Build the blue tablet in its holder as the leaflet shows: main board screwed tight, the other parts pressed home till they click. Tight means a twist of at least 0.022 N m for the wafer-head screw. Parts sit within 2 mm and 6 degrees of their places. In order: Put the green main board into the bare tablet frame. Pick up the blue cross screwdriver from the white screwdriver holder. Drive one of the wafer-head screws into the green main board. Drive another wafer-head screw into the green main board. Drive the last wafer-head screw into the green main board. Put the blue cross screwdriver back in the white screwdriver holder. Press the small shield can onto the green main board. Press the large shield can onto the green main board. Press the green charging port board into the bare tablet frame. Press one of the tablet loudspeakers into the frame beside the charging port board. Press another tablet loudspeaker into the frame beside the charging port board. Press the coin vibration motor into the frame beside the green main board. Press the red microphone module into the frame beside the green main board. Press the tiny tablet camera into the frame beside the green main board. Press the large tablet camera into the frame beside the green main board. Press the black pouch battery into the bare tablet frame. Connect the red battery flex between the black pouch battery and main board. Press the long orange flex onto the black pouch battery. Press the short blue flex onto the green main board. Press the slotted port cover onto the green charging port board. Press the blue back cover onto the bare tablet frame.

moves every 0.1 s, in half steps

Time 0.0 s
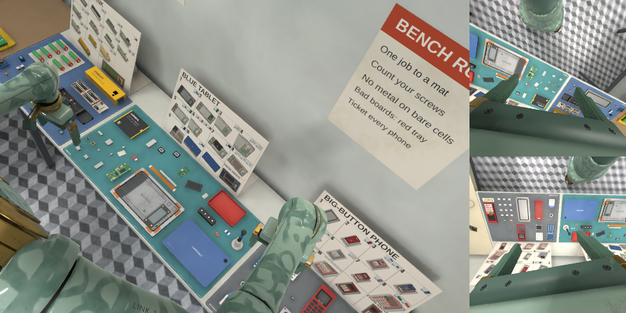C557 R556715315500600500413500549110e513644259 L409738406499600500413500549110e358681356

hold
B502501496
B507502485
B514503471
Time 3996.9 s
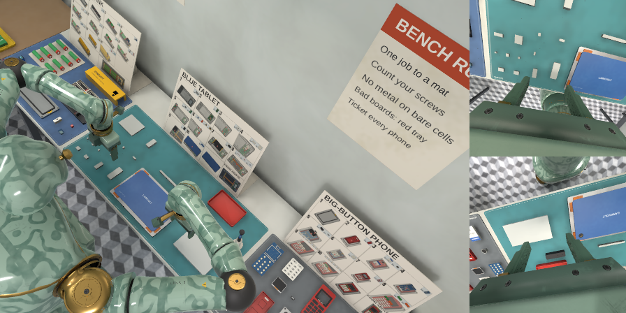C557 R502788359500600500428500569070e534718296 L434788426500600500572499431070e367732454

hold
hold
hold
hold
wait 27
done
